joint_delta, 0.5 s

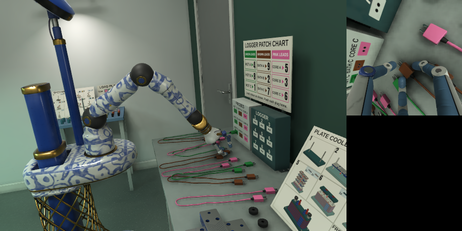R joints 34 51 33 102 67 -13 89, 676 -70 23, 61 2 -79, -79 -1 -61, 38, tips 0 -28 147, 24 14 146, -24 8 145. Torso joints 527. Base. Camera 257 -1191 547, 14 95 -26, 98 -18 -10

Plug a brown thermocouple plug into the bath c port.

R483500485494522498483513t500500500i501500500m493524503 B500500500
